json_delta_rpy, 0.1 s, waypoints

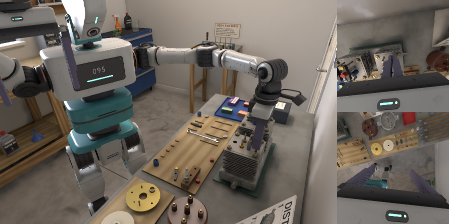R 420 -200 461, 0 0 -100, 0 -100 0, 128. L 621 345 176, 0 0 -100, 40 -91 0, 5. Base. Camera 953 -205 652, -73 46 -50, 55 83 -5

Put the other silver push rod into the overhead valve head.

{"right": {"position": {"x": -0.2, "y": 0.4, "z": -0.2}}, "left": {"position": {"x": -0.1, "y": -0.1, "z": 0.0}, "rotation": {"roll": 0.0, "pitch": 0.1, "yaw": -0.2}, "grip": 0.12}}
